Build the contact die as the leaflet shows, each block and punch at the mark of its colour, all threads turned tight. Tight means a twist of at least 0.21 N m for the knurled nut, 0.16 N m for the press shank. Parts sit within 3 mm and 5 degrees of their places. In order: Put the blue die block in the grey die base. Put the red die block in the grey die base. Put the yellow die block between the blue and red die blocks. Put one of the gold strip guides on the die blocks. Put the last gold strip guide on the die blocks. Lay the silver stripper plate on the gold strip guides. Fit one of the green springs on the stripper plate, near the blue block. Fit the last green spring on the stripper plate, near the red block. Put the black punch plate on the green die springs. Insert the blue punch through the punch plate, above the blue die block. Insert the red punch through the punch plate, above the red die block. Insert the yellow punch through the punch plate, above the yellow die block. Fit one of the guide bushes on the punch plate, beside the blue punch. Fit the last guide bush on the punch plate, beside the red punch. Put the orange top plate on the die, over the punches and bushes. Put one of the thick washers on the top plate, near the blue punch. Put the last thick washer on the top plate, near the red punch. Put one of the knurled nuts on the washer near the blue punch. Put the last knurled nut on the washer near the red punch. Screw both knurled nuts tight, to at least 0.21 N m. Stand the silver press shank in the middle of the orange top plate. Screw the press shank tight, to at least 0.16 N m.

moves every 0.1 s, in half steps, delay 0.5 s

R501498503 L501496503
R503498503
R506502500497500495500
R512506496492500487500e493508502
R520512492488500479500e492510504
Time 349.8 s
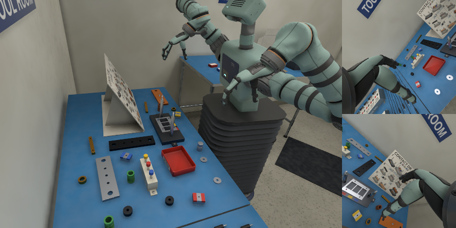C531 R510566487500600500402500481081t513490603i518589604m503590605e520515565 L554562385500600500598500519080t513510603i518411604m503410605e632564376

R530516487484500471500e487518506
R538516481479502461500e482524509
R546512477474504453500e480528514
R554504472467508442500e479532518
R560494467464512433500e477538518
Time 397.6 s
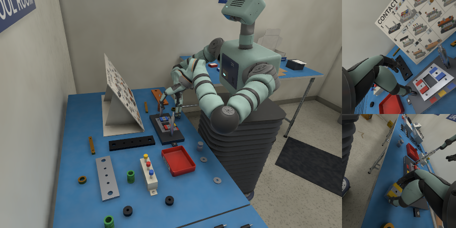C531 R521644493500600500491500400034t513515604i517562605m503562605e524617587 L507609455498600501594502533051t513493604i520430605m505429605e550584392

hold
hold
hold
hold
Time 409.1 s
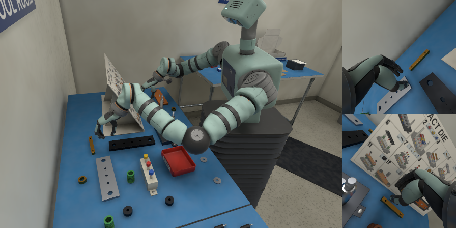C531 R479625497500600500402500482023t512522604i518557605m503558605e521610567 L445625417500600500593500536023t513479604i518442605m504443605e527598382

R490554555 L440546483498494502500
R494552531 L453534512498496502500
R500534512 L467522547
R502514502 L476512573
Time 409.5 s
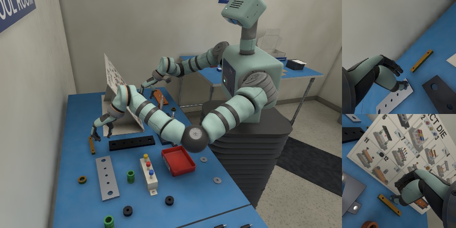C531 R477627502500600500402500482023t512522604i518557605m503558605e523610571 L441628414500600501593499537023t513479604i518442605m504443605e526598384

L484504566
L492502545
L498500524
L501498506
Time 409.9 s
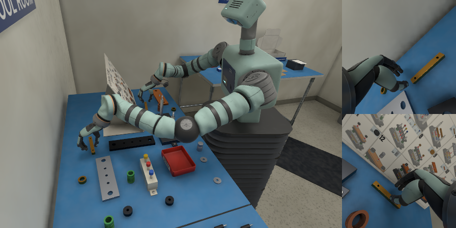C531 R475638512500600500402500482023t512522604i518557605m503558605e532614579 L428637413501600500591499541023t513479604i518442605m504443605e520597393

hold
hold
hold
hold
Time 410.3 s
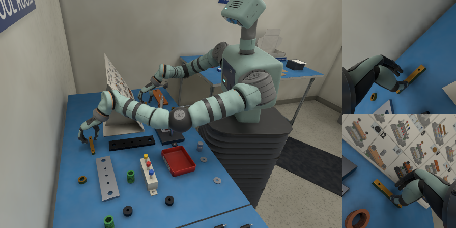C531 R475639512500600500402500482023t512522604i518557605m503558605e533615579 L424639425500600500591500541023t513479604i518442605m504443605e516596405

L505496497
hold
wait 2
L502506500
L502514500
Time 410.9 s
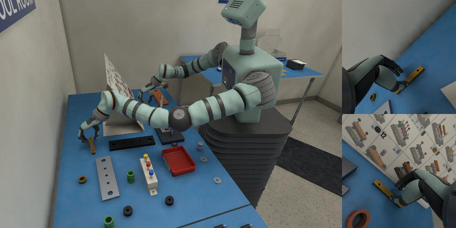C531 R475639512500600500402500482023t512522604i518557605m503558605e533615579 L424639425500600500591500541023t513479604i518442605m504443605e515595406

L504524501
L504530501
L504520501
L504508501
